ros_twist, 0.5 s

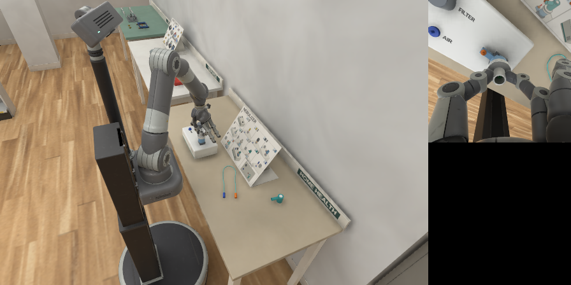R 388 324 169, 3 -4 -100, 57 -82 5, 17, tips 0 -22 175, 30 105 172, 0 18 177, -30 112 167. Base. Camera 0 -812 1169, 29 69 -67, 93 -36 3

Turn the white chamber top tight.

twist: {linear: {x: 0.001, y: 0.001, z: 0.000}, angular: {x: 0.00, y: 0.00, z: -1.38}}
gripper: {position: 0.002}
thumb: {thumb_x: 0.000, thumb_y: 0.000, thumb_z: 0.000}
index: {index_x: 0.000, index_y: 0.000, index_z: 0.000}
middle: {middle_x: 0.000, middle_y: 0.000, middle_z: 0.000}
ring: {ring_x: 0.000, ring_y: -0.021, ring_z: 0.013}
cmd_vel: {linear: {x: 0.000, y: 0.000}, angular: {z: 0.000}}
